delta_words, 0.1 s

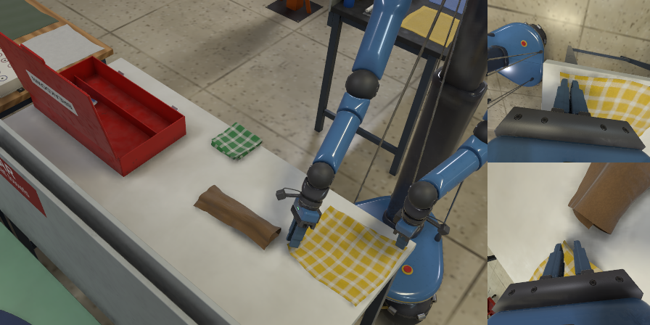R 181 1267 896, -29 88 -38, -17 35 92, 22. L 509 1271 896, 0 100 1, -67 1 -74, 7. Base. Camera 1305, 2 72 69, 100 -3 0

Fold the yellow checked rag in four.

R right 6 up 17 away 10 tipaway 2 cw 5 tipright 4 open 6 L left 8 up 17 near 9 tipaway 0 open 14 B500500500
